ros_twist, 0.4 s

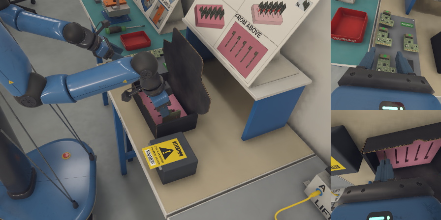R 553 -207 82, 29 8 -95, -26 97 0, 2. L 431 166 48, 75 18 -63, 23 -97 0, 58. Base. Camera 424 -867 794, 14 68 -72, 99 -15 4

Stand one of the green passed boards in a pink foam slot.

right_twist: {linear: {x: -0.002, y: 0.000, z: -0.023}, angular: {x: -0.01, y: 0.00, z: 0.01}}
right_gripper: {position: 0.000}
left_twist: {linear: {x: 0.012, y: 0.001, z: -0.019}, angular: {x: 0.00, y: 0.00, z: -0.02}}
left_gripper: {position: 0.058}
cmd_vel: {linear: {x: 0.000, y: 0.000}, angular: {z: 0.000}}
